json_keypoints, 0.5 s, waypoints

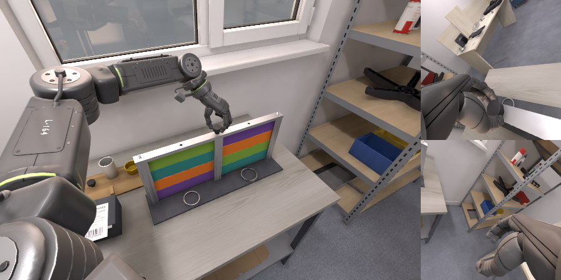R 503 -333 391, -1 0 -100, 100 10 -1, 40, tips 13 12 105, 20 66 105, 5 65 105, -8 34 55, -18 33 50. L 561 323 265, 0 1 -100, -34 94 1, 25, tips 14 -21 104, 21 -58 106, 5 -58 106, -8 -36 47, -18 -35 43. Base. Head 34 41. Camera 123 47 666, 62 43 -66, 57 -82 0
{"right": {"points": [503.6, -332.8, 511.5, 472.9, -336.1, 391.6, 533.1, -330.2, 391.3], "thumb": [12.6, 12.4, 104.6], "index": [19.8, 65.6, 105.4], "middle": [5.2, 65.4, 105.4], "ring": [-8.1, 33.8, 55.4], "little": [-18.2, 33.0, 49.8]}, "left": {"points": [560.8, 322.0, 384.6, 552.9, 343.8, 264.8, 568.1, 301.9, 264.5], "thumb": [13.6, -20.9, 104.3], "index": [21.0, -58.0, 106.0], "middle": [5.3, -58.2, 106.0], "ring": [-8.2, -35.5, 47.0], "little": [-18.3, -35.2, 43.1]}, "base": [0.0, 0.0, 0.000], "head": [0.602, 0.722]}

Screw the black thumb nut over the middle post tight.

{"right": {"points": [503.8, -332.3, 511.5, 473.0, -335.6, 391.7, 533.4, -329.6, 391.3], "thumb": [12.7, 12.5, 104.6], "index": [19.7, 65.5, 105.3], "middle": [5.1, 65.4, 105.4], "ring": [-8.1, 33.8, 55.2], "little": [-17.8, 32.9, 49.2]}, "left": {"points": [560.8, 322.8, 384.1, 534.6, 326.2, 264.3, 585.6, 319.7, 264.0], "thumb": [13.4, -17.4, 104.2], "index": [20.2, -61.7, 105.7], "middle": [5.2, -61.6, 105.9], "ring": [-8.4, -35.3, 47.6], "little": [-18.0, -34.8, 43.5]}, "base": [0.0, -0.1, 0.000], "head": [0.601, 0.722]}
